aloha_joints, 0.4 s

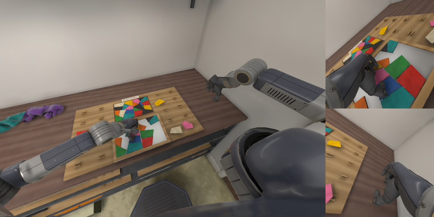R joints 96 97 -86 110 81 -58 31, 431 -419 1011, 0 1 -100, 98 -20 0, 32, tips 15 14 109, 16 79 109, 6 44 74, -10 40 66, -22 39 60. L joints 41 66 -100 110 40 -58 58, 435 15 863, -8 -17 -98, -91 42 0, 32, tips 16 -15 108, 16 -79 108, 6 -44 74, -10 -40 66, -22 -39 60. Torso joints 558. Base. Camera 106 -27 1415, 61 -22 -76, -34 -94 0
[0.708, 1.147, -1.749, 1.923, 0.699, -1.009, 1.007, 0.33, 0.016, -0.015, 0.108, 0.016, -0.079, 0.108, 0.006, -0.044, 0.074, -0.010, -0.040, 0.066, -0.022, -0.039, 0.060, 1.677, 1.701, -1.500, 1.919, 1.408, -1.018, 0.541, 0.33, 0.015, 0.014, 0.109, 0.016, 0.079, 0.109, 0.006, 0.044, 0.074, -0.010, 0.040, 0.066, -0.022, 0.039, 0.060, 0.558, 0.000, 0.000, 0.000]

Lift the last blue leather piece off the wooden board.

[0.633, 1.189, -1.621, 1.961, 0.703, -1.293, 1.269, 0.49, 0.015, -0.004, 0.124, 0.015, -0.088, 0.125, 0.006, -0.044, 0.074, -0.010, -0.040, 0.066, -0.021, -0.039, 0.060, 1.677, 1.701, -1.500, 1.919, 1.408, -1.018, 0.541, 0.34, 0.015, 0.014, 0.109, 0.016, 0.080, 0.109, 0.006, 0.044, 0.075, -0.010, 0.040, 0.066, -0.021, 0.039, 0.060, 0.558, 0.000, 0.000, 0.001]
